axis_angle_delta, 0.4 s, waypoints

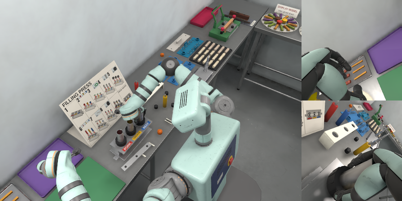R 461 -79 118, 1 -3 -100, 9 -100 3, 49, tips 14 9 104, 20 71 106, 6 70 106. L 453 440 334, 0 0 -100, -97 -26 0, 21, tips 14 -16 90, 14 -62 92, 5 -37 63. Base. Camera -70 550 1181, 39 -54 -75, -81 -59 0

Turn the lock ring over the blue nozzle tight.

right position: -0.2 -0.1 -0.2; rotation: 0.01 0.00 -1.00 49.7; gripper: 3.4; thumb: -0.1 1.4 -0.2; index: -0.1 -0.3 0.0; middle: -0.1 -1.0 -0.2
left position: -0.1 -0.1 0.1; rotation: 0.06 -0.60 0.80 0.3; gripper: 2.1; thumb: 0.0 0.0 0.1; middle: 0.0 0.0 0.0
base: 0.0 0.0 0.0
